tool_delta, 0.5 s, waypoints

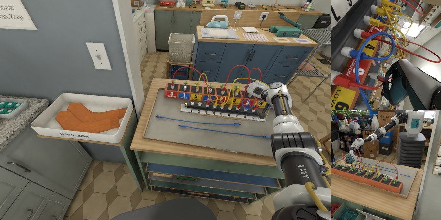R 529 511 670, 49 42 76, -82 -8 57, 0, tips 15 35 106, 18 57 109, 7 43 67, -10 40 60, -21 41 54. Base. Head -13 45. Camera 645, 0 72 70, 100 0 0

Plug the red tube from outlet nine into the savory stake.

R512497503500502499500t504515492i503483489m500501496r499502497l500501497 B500500500 E495500
